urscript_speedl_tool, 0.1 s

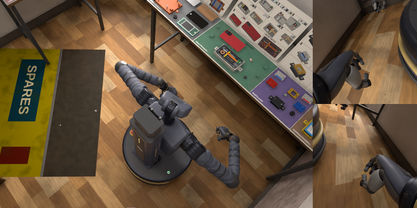R 545 1971 607, -21 98 -2, -12 -1 99, 2, tips 18 33 106, 18 58 108, 7 44 69, -10 41 61, -22 41 55. L 193 1947 893, -1 99 -14, -100 0 5, 17, tips 17 -24 106, 17 -70 108, 6 -43 74, -10 -40 66, -21 -39 60. Base. Camera 2164, 3 92 40, 100 -4 0

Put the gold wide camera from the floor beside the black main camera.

speedl(in_tool([0.025, -0.058, -0.229, 0.04, -0.20, 0.05]), a=5) # right
rq_move(255) # right
set_thumb([0.000, 0.000, 0.000]) # right
set_index([0.001, -0.010, -0.009]) # right
set_middle([0.000, 0.000, 0.000]) # right
set_ring([0.000, 0.000, 0.000]) # right
set_little([-0.002, 0.000, -0.009]) # right
speedl(in_tool([0.000, 0.000, 0.000, 0.00, 0.00, 0.00]), a=5) # left
rq_move(209) # left
set_thumb([0.000, 0.000, 0.000]) # left
set_index([0.000, 0.000, 0.000]) # left
set_middle([0.000, 0.000, 0.000]) # left
set_ring([0.000, 0.000, 0.000]) # left
set_little([0.000, 0.000, 0.000]) # left
set_base([0.000, 0.000, 0.00])
